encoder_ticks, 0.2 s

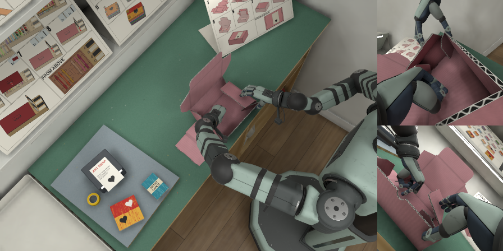R joints 23 39 115 123 -39 57 -147, 485 -92 875, 44 15 -89, 89 7 45, 69, tips 12 -2 105, 16 81 106, 3 78 105, -10 78 102. L joints 90 16 40 68 -9 -26 -91, 550 16 813, 4 -19 -98, -17 97 -20, 0, tips 18 -37 68, 15 -36 102, 5 -36 62, -8 -34 55. Torso joints 749. Base. Camera 238 537 2119, 28 -29 -92, -78 -62 -4
2305,2487,3357,3442,1606,2699,379,69,12,-2,105,16,81,106,3,78,105,-10,78,102,3071,2235,2504,2824,1945,1755,1012,0,18,-37,68,15,-36,102,5,-36,62,-8,-34,55,749,0,0,2048

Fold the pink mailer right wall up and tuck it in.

2308,2485,3361,3436,1623,2698,392,54,13,7,106,18,77,107,3,79,105,-10,78,102,3056,2230,2500,2811,1947,1752,1009,0,18,-37,67,14,-36,103,5,-36,62,-8,-34,56,749,0,0,2048
